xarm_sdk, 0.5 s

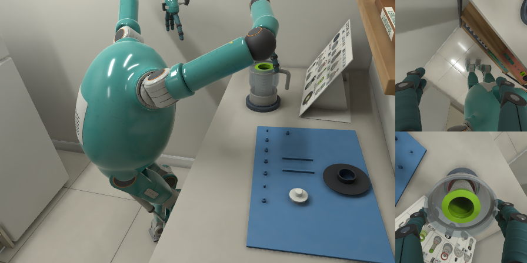R 532 -111 191, 11 0 -99, -16 99 -2, 120, tips 0 -70 146, 12 67 147, -12 67 147. L 287 236 278, 0 0 -100, 0 -100 0, 126, tips 0 75 145, 12 -74 147, -12 -74 147. Base. Camera -142 -1112 767, 27 75 -60, 91 -40 -9
right.set_servo_cartesian([532.3, -110.8, 191.4, -179.0, 6.5, -170.4])
right.set_gripper_position(807)
right.move_thumb(0.0, -69.7, 146.4)
right.move_index(11.5, 67.1, 147.0)
right.move_middle(-11.5, 67.2, 146.8)
left.set_servo_cartesian([287.2, 236.2, 277.8, 180.0, 0.0, 0.0])
left.set_gripper_position(850)
left.move_thumb(0.0, 75.1, 145.4)
left.move_index(11.5, -74.0, 146.5)
left.move_middle(-11.5, -74.1, 146.5)
base.move(0.0, 0.0, 0.0)

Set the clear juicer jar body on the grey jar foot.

right.set_servo_cartesian([532.7, -109.7, 187.5, -179.0, 6.6, -176.3])
right.set_gripper_position(706)
right.move_thumb(0.0, -33.2, 150.2)
right.move_index(11.5, 36.3, 149.9)
right.move_middle(-11.5, 36.4, 149.9)
left.set_servo_cartesian([287.2, 236.3, 277.8, 179.9, 0.0, 0.0])
base.move(-0.1, -0.1, 0.0)
